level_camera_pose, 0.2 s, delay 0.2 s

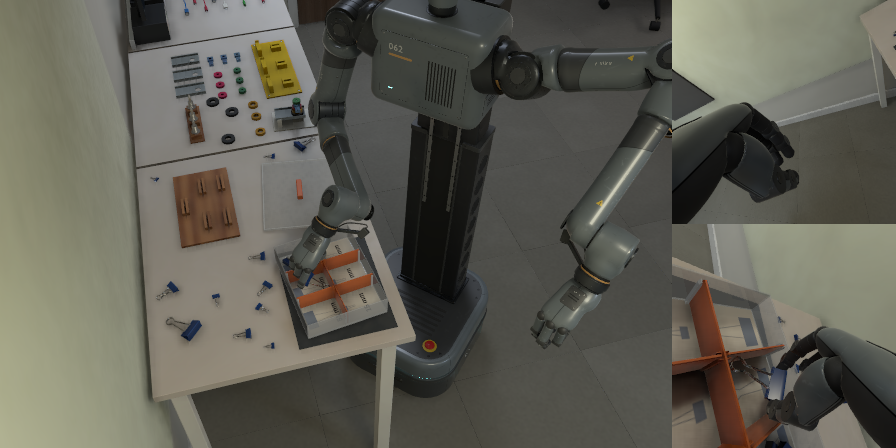R -113 1320 1021, -23 96 12, -55 -3 -84, 19, tips 17 24 124, 26 75 125, 6 45 67, -13 42 59. L 390 1122 715, 0 100 1, 75 -1 66, 15, tips 17 -31 123, 25 -63 125, 6 -63 125, -13 -41 67. Base. Camera 1383, -2 74 67, 100 3 0
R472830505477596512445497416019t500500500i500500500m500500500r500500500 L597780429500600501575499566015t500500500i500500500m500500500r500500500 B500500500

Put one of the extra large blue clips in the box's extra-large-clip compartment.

R472839505477597512445497416004t501503499i500496499 L598780429500600501575499566015
